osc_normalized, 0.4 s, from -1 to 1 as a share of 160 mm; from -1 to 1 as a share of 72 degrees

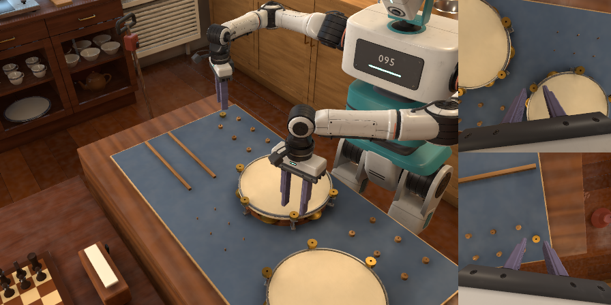R 308 -512 77, 1 0 -100, -46 -89 -1, 44. L 552 22 105, 5 0 -100, 13 -99 0, 44. Base. Camera 1224 536 953, -52 -58 -62, -72 69 -5

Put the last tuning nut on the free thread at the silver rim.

[-0.012, -0.021, -0.125, 0.002, 0.005, 0.001, 0.31, -0.002, -0.005, -0.003, -0.004, 0.029, 0.028, 0.32, 0.000, 0.000, 0.000]
